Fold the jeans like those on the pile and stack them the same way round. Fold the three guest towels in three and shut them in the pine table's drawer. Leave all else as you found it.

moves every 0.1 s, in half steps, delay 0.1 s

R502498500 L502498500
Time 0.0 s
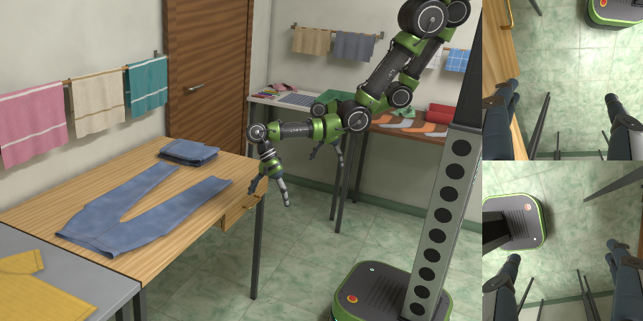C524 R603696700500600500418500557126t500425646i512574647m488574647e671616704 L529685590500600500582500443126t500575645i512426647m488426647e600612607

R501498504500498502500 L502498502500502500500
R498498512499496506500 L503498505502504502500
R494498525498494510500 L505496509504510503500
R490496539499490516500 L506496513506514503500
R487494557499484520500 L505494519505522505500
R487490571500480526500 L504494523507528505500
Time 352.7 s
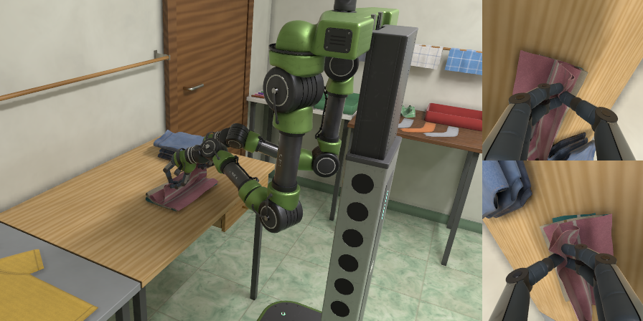C524 R463683651458588522568547443000t500494641i512507644m488506644e582662623 L440682606457588521414453521000t500504641i512493645m488493644e532662526

R459450521495500491500 L459450521495500491500
R458454524495500491500 L456454520495500491500
R455458525495500489500 L453460522495500491500
R450464525495500489500 L450464525495500489500
R448470526494500488500 L448470526494500488500
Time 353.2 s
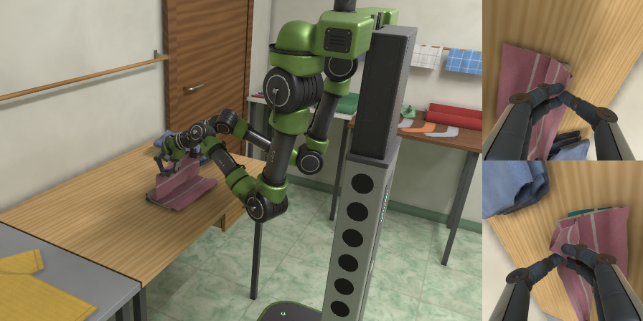C524 R454673655463591519570541441000t500494641i512507644m488506644e567661624 L431673610463591519412459523000t500504641i512493645m488493644e522661537

R450476525494500488500 L450476525494500488500
R460484523495500489500 L459484521495500489500
R471488517 L471490513496500493500
L483492506
R495494503499500498500
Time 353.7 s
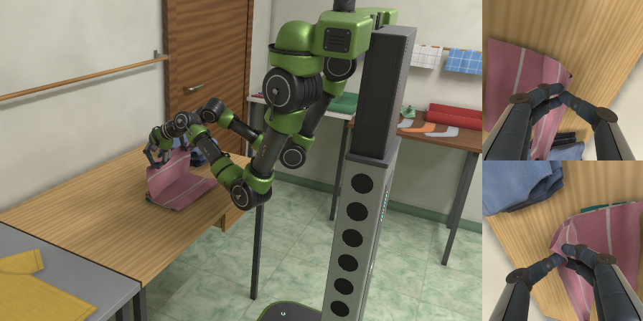C524 R445670660471594516573533440000t500494641i512507644m488506644e553657627 L422669615470594515409467524000t500504641i512493645m488493644e511657546

hold
hold
R500500500
hold
hold
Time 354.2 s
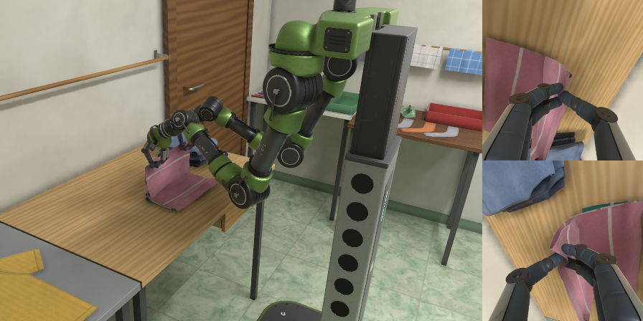C524 R444669660472595515573532440000t500494641i512507644m488506644e551656628 L421669615471594515408468524000t500504641i512493645m488493644e510656547

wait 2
R504502498 L505504497
R505506497499500503500 L509508495
R511514495500500504500 L516516492500500504500
R517520494502500508500 L521520489501500506500
R524526490505500509500 L529526485504500507500
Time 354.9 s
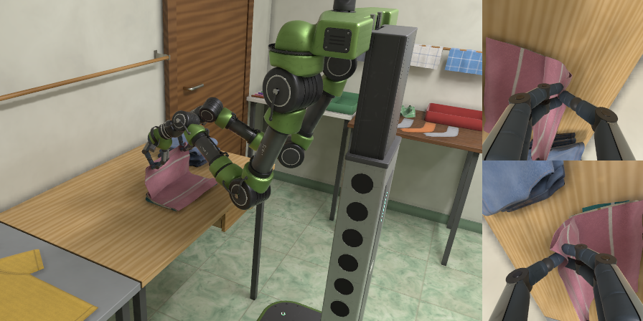C524 R444670660471594515573532440000t500494641i512507644m488506644e552657628 L422670615470594515409467524000t500504641i512493645m488493644e511657546

R530528485505500509500 L534528483505500509500
R536530482505500509500 L536532482505500509500
R537532481505500509500 L537534481505500509500
R537534481505500509500 L537534481505500509500
R537534481505500509500 L539534480505500509500
